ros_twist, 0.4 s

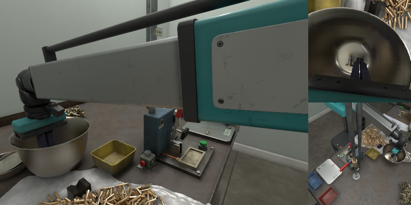R 72 864 17, 0 0 -100, -100 0 0, 4. Camera -134 332 380, 80 51 -31, 54 -84 2

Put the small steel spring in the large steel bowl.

twist: {linear: {x: 0.000, y: 0.000, z: 0.005}, angular: {x: 0.00, y: 0.00, z: 0.00}}
gripper: {position: 0.015}
